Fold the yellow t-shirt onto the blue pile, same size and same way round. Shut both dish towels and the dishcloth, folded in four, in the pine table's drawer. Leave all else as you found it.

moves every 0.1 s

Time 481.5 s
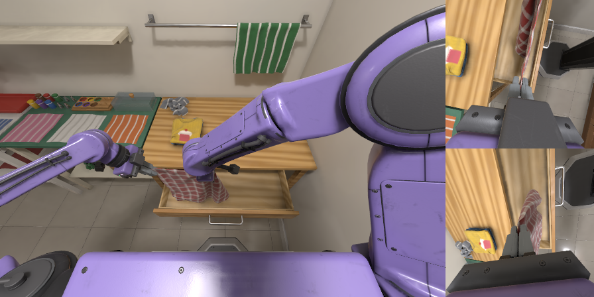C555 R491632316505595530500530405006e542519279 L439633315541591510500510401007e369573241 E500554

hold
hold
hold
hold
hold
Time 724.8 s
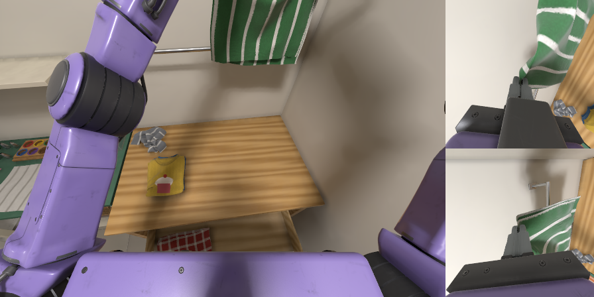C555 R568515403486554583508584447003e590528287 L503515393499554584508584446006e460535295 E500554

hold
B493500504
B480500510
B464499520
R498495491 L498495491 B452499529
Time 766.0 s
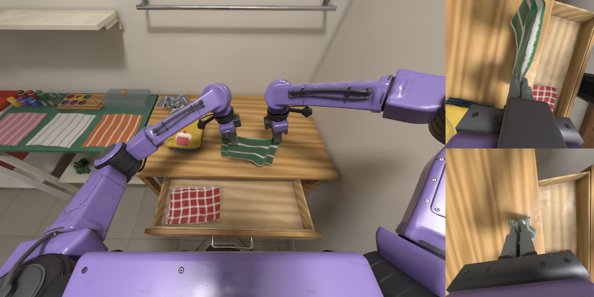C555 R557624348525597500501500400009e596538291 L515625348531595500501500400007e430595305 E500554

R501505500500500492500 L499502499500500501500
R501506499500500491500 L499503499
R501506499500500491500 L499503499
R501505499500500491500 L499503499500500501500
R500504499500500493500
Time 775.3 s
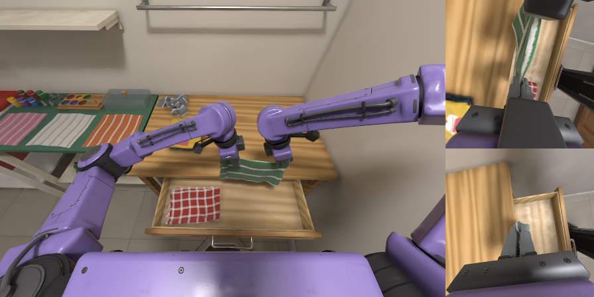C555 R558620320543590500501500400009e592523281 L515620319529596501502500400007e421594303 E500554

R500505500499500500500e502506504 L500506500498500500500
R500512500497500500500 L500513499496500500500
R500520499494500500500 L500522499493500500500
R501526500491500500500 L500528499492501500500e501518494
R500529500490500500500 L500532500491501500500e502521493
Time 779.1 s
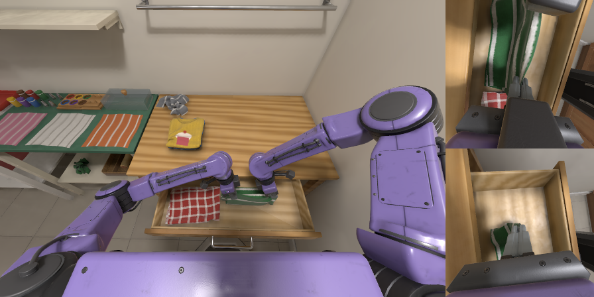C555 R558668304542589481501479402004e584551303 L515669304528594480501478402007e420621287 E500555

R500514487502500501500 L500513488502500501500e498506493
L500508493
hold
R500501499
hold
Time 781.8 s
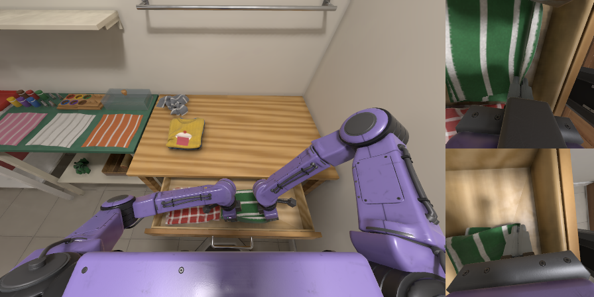C555 R559687286533592478501477403004e585566306 L515687286522595477502476403007e422629279 E500554

R500500499500500500504
R500500498500500500510 L500500499500500500510
R500500497 L500500497501500500507
R500499496501500500505 L500500496501500500505
R500499495502500500500e504501499 L500499495502500500505
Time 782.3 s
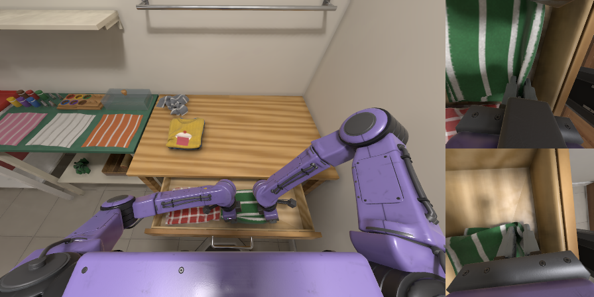C555 R559687285533592478501477403019e584566306 L515687285522595478502477403022e422629279 E500554

R500498495e504500499 L500498495502500500500
R500496496503500500500e502498499 L500496495503501500500
R500493496503500500500e501493499 L500493496503500500500
R500489497504500500500e499488499 L500489496504500500500
R500487497504500500500 L500487498504500500500
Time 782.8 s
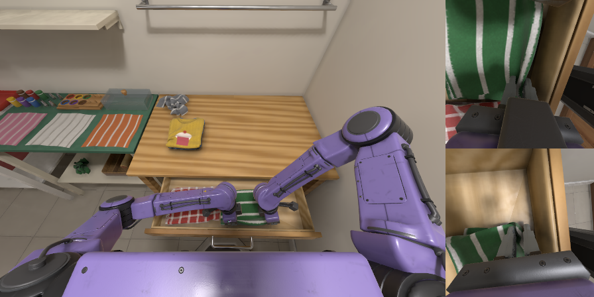C555 R559685284532593482501481402019e585564305 L515685283522596482501481402019e421629279 E500555

R500484499505500500500 L500484498505500500500
R500482499506500500503 L500482500506500500503
R500477501506500500500 L500477502506500500500e498495506
R500471505507500500500 L500471505507500500500e499493509
R500466510507500500500 L499466510507500501500e500491512
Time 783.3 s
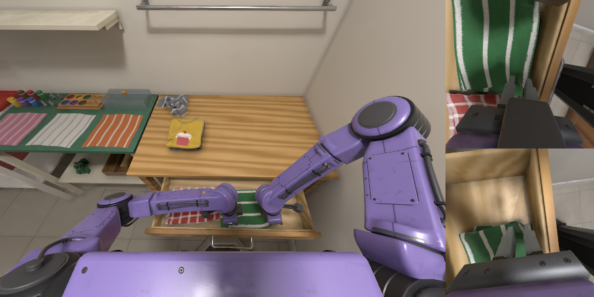C555 R559677284532594490501489401022e586556304 L515677283522597489501489401022e420627281 E500554

R500462515508499501505 L499462515508500501505e501487516
R500461520508499502500 L497461519508500501500e500484517
R502461524509499503503 L493461522507500501503e497482516
R504463528509499504500 L487462525507500501500e491480514
R506464532509499504503 L481463528507500501503e485479512
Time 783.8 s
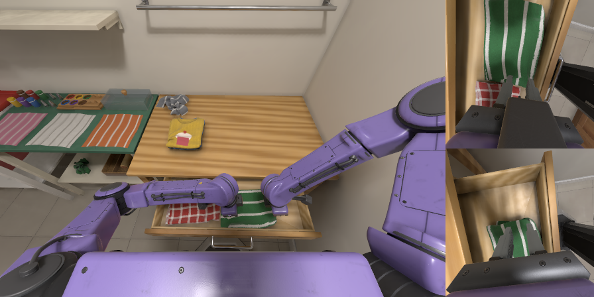C555 R559662292529596501502501400030e592541295 L513662291521598500502500400030e419621287 E500554

R508464537509499504500 L475465531507500501500e479477510
R509465541509499504503 L469465534507499501503e474476507
R511465546509499505500 L463466538507499501500e469475502
R513466550509499505500 L459466541507499501500e466475498
R514470547508499504500 L460470538507500501500e468477495
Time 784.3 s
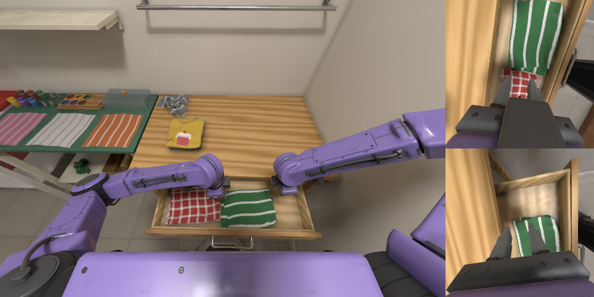C555 R563648309522597514503513401036e605533282 L501647305520597510503510401036e408611289 E500554

R512476540507499503500 L466477532505500501500e473482494
R509485527 L476485522504500501500e482488495
R505492515
R502497506 L495497505
hold
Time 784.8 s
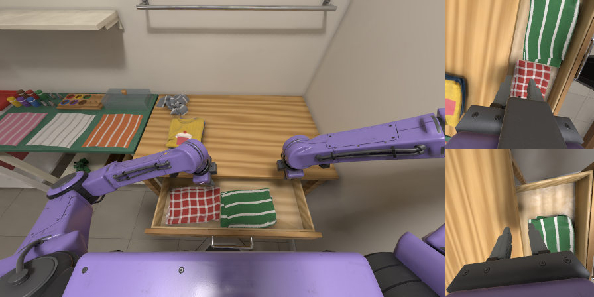C555 R566641320519596520503519402036e610533276 L491641314519597515502515401036e401606287 E500554

hold
hold
B501500500
B509500500
B523500500
B539500504
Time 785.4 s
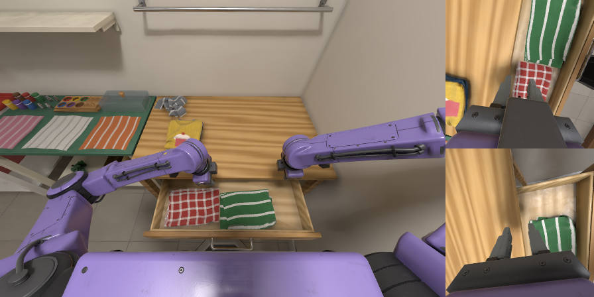C555 R566641321520596520503520402036e609533278 L491641315519597516503516401036e401606290 E500555

B551501510
L499502505 B558502510
B561502509
B558502506
B550502504
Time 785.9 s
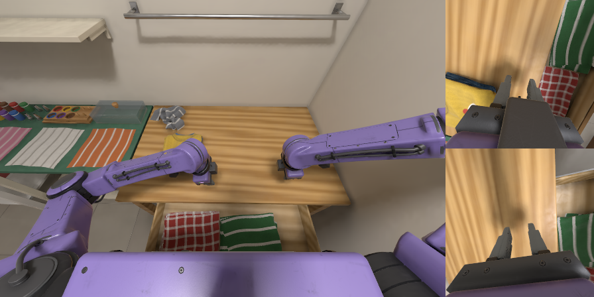C555 R566641320520596520503519402036e610533276 L491641314519597515503515401036e401606287 E500554

B538502503
B524502501
hold
hold
R500498496
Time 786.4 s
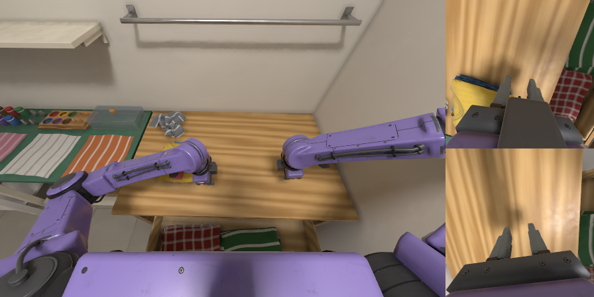C555 R566641320520596519503519402036e609533276 L491641314519597515503515401036e401606287 E500554

hold
hold
hold
hold
hold
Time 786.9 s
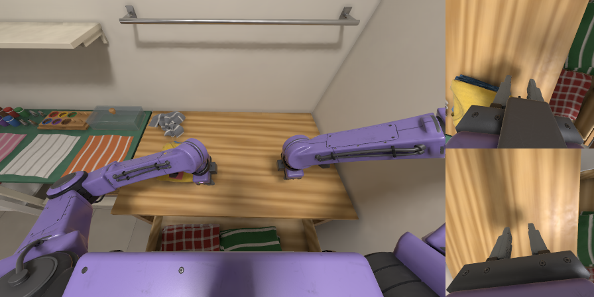C555 R566641320520596520503519402036e609533276 L491641314519597515503515401036e401606287 E500554

hold
hold
hold
L493494506501496500500 B500500500
L485487513501492500503
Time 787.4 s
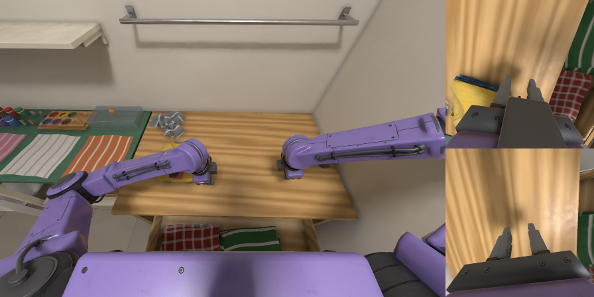C555 R566641320520596520503519402036e609533276 L491641314519597515503515401036e400606287 E500554

L474478523502486499500
L467474530503482499500e479481493
L462472534503479499500e480481492
L460473535503477499500e481482491
L460475536503477499500e482482491
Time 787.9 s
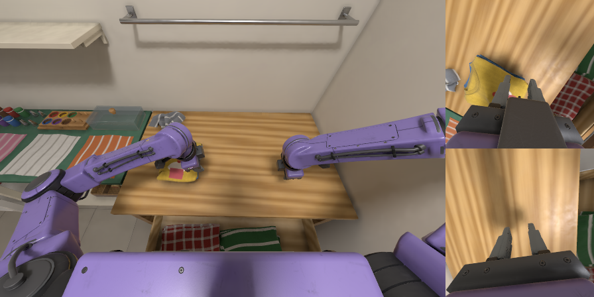C555 R566641320520596520503519402036e609533276 L478631326516596523527518406039e393598285 E500554

L460477536503477499500e485483492
L459481536504477499500e486485491
L459484535504478499500e488488491
L459489535504478499500e489491491
L459492535503478499500e491493492
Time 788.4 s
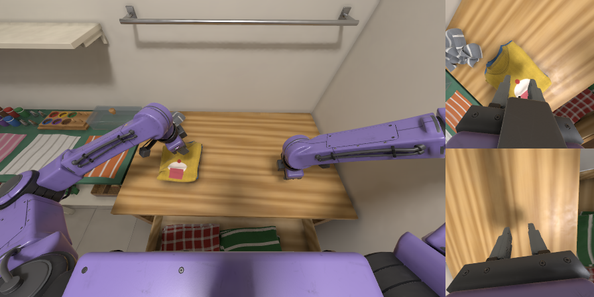C555 R566641320519596520503520402036e609533276 L462623340509594532556522420039e387593281 E500554

L459496536504478497500e491495491
L459499536504478495500e492498490
L460501536505478494500
L460503535505478493500
L460505535505479493500e492492492
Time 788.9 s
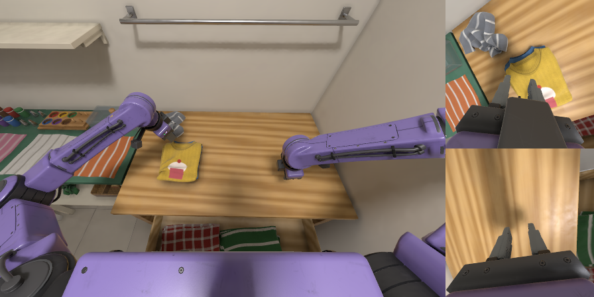C555 R566641320520596520503520402036e609533276 L445623355504592538579521442039e384591277 E500554

L459507535505479493500e493493493
L459508536505479493500e495495495
L459510535506479493500e498502496
L460512535506479493500
L460515535506479493500
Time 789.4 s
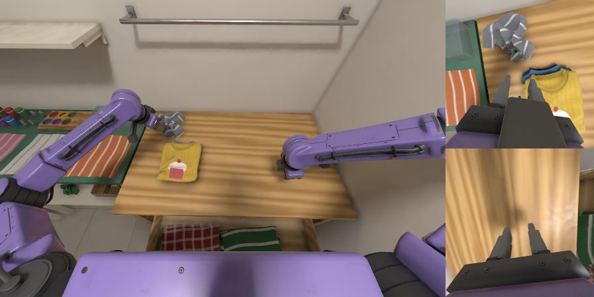C555 R566641320519596520503520402036e609533276 L429626369501589545594515469039e382590275 E500554

L460518535505479493500
L460521535505479493500
L460524535505479493500e509511508
L461526534505479494500
L467524529505482495500
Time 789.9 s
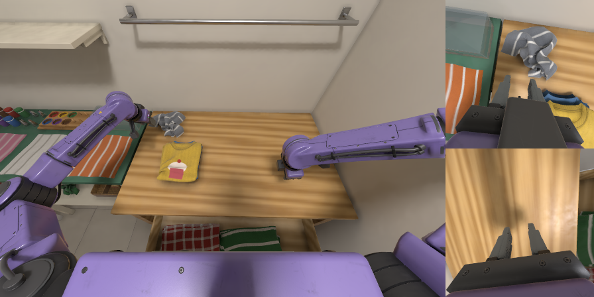C555 R566641320520596520503520402036e609533276 L412635383495586550600506499039e385593278 E500554

L475520522504486496500
L485512513
hold
hold
hold
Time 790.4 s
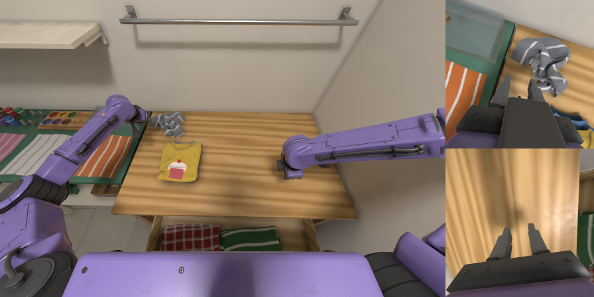C555 R566641320520596520503520402036e609533276 L405640389492585552599502512039e387595280 E500554

hold
L499505506501498500500
L497510513502495500500
L494516521503492500500
L493521527505490500497e521511518
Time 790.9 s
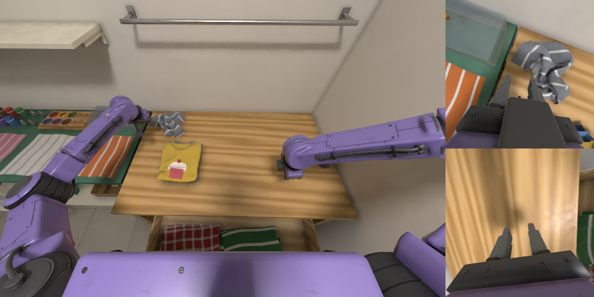C555 R566641320520596520503520402036e609533276 L404643393489584553598502517039e389596282 E500554

L492524531506489500500e525512519
L491526533506488501500e530511521
L491526533506488501500e534508525
L491525532506488501500e537505525
L493521527505490501500e535503522
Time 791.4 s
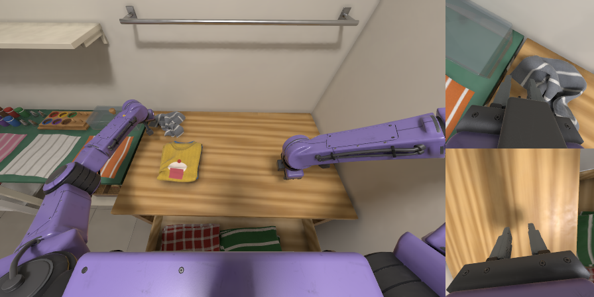C555 R566641320520596520503520402036e609533276 L401654406480580557594500533036e401600291 E500554

L495516521504492501497
L497509512
hold
hold
L500500500501500500500
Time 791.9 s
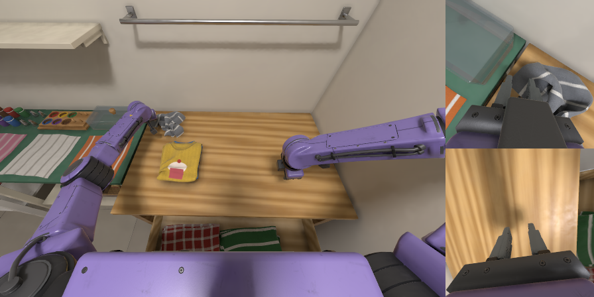C555 R566641320520596520503520402036e609533276 L399657411476578558592500538033e409600296 E500554

hold
hold
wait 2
L498502501
L497504503500502500500
L497507505500503500500
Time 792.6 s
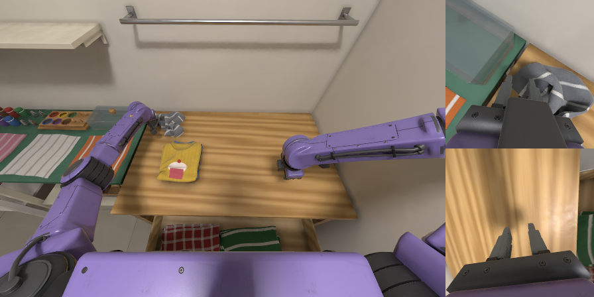C555 R566641320520596520503520402036e609533276 L399657411476578558593500538033e410600296 E500554

L497508507500505500500
L496510507500505500500
L494510507500505500500
L494510507500505500500
L495509506500505500500
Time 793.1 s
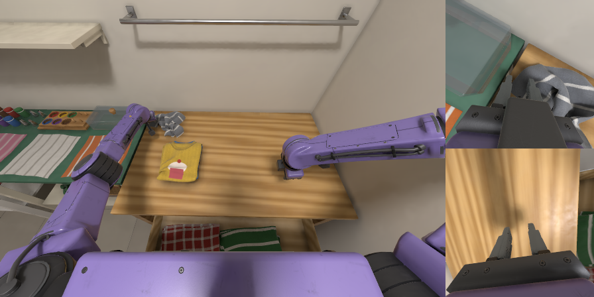C555 R566641320520596520503520402036e609533276 L397661414481578560595500531033e416599300 E500554

L496508504
L498505502501502501500
L499503500
hold
L499501499500500500500
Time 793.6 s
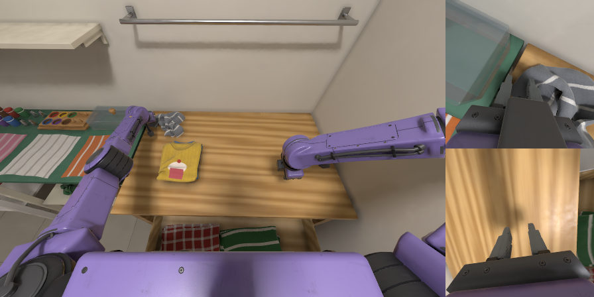C555 R566641320519596520503520402036e609533276 L396663415482578561596500528033e423596303 E500554

hold
L500501500
hold
hold
hold
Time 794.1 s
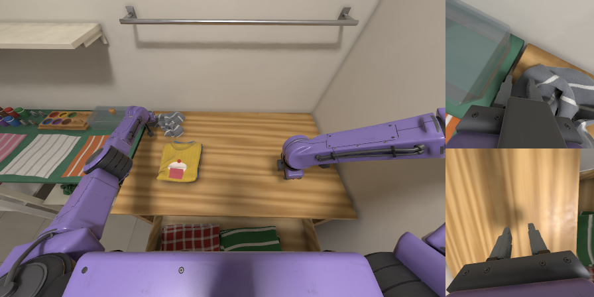C555 R566641320519596520503520402036e609533276 L396663415483578561596500528033e423597303 E500554

hold
L499500500501500500500
L500501498502500501500
L501501497503500501500
L502501495504500501500
hold
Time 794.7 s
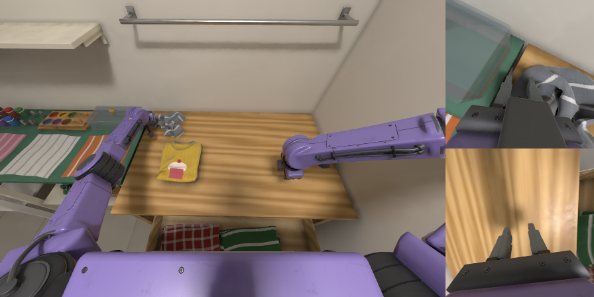C555 R566641320519596520503520402036e609533276 L397663414482575563596500528033e415600299 E500554

hold
hold
hold
hold
L498501499500501500497
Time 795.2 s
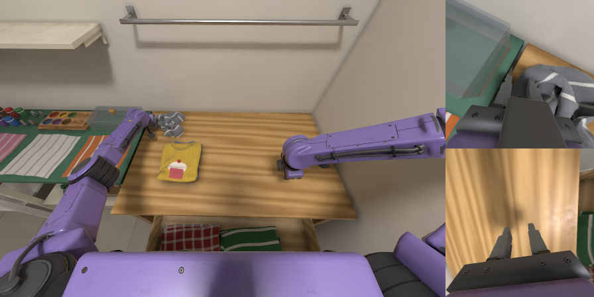C555 R566641320519596520503520402036e609533276 L397663414482574564596500528032e413601297 E500554

L497501499500501500491
L496501499
L496501499499500500496
L496501499
L496501499500500500495
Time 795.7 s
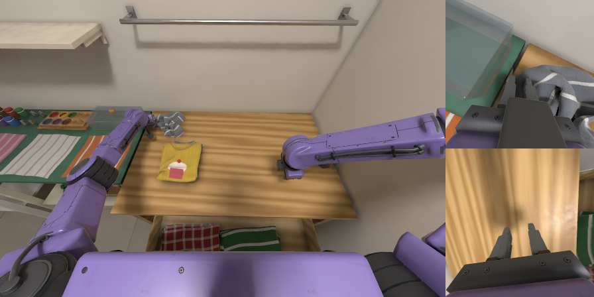C555 R566641320519596520503520402036e609533276 L396663413482575564596500527016e412601297 E500554

L496501499
L495501499500500500495
L495501499
L495501499499499500497
L496501499
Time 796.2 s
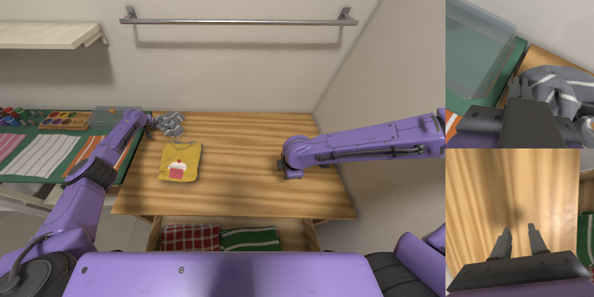C555 R566641320519596520503520402036e609533276 L394663413482575564596499528005e411601297 E500554

L496501499500500501500
hold
hold
L498502500
L499502500500500500495
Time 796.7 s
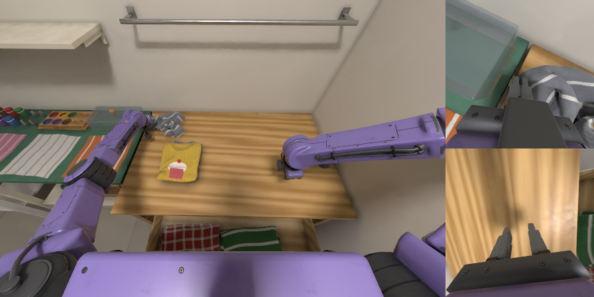C555 R566641320519596520503520402036e609533276 L393663413482574564596500527005e410601296 E500554

hold
L499502500
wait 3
L500497499499500500500
L502493498499501500500
L505485496498502500500
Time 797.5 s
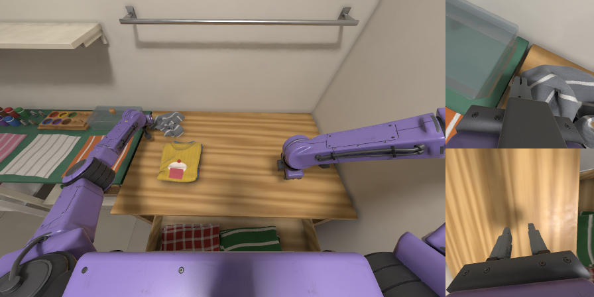C555 R566641320520596520503519402036e609533276 L393663412482575564596500527003e409601296 E500554

L508477494498503499500
L509472492498503499500
L510469491498503499500
L510468491498504500500e481494490
L510466491498505501500
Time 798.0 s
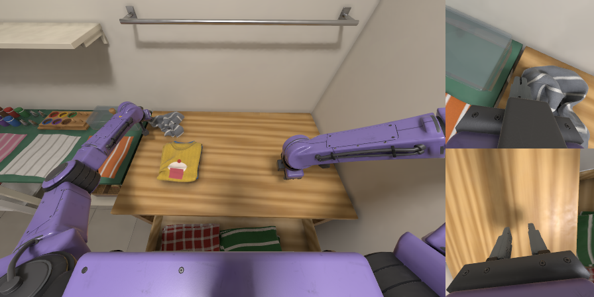C555 R566641320520596520503519402036e609533276 L397652409485576563597500523003e401598292 E500554

L510463491497507502500
L510460490496508503500
L510457489495509503500
L511455488495509504500e489486496
L511453488495510504500e491486497
